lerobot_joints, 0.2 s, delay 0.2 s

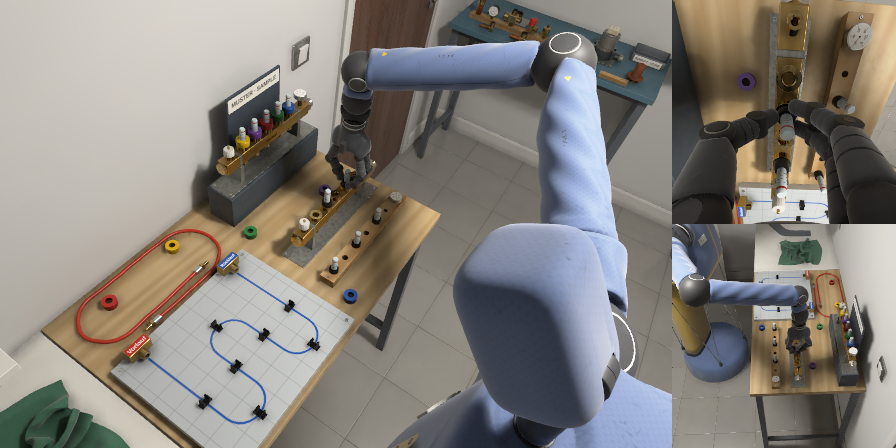R joints 117 51 -132 94 -70 15 -66, 786 -492 132, -1 0 -100, -97 -26 1, 13, tips 0 -18 176, 15 15 177, -15 19 178. Torso joints 735. Camera 85 301 1118, 45 -49 -75, -67 -74 9
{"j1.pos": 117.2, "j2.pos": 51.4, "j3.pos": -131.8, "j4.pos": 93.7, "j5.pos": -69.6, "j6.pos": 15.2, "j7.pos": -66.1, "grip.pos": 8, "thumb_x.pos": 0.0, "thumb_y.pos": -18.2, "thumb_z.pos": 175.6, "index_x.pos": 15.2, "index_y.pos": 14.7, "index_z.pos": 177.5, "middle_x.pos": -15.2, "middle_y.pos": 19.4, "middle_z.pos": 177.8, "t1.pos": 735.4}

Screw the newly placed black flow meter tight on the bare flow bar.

{"j1.pos": 114.0, "j2.pos": 53.0, "j3.pos": -126.2, "j4.pos": 93.0, "j5.pos": -72.9, "j6.pos": 12.9, "j7.pos": -22.6, "grip.pos": 0, "thumb_x.pos": 0.0, "thumb_y.pos": -1.8, "thumb_z.pos": 168.0, "index_x.pos": 15.2, "index_y.pos": 0.6, "index_z.pos": 171.6, "middle_x.pos": -15.2, "middle_y.pos": 3.5, "middle_z.pos": 172.0, "t1.pos": 735.8}
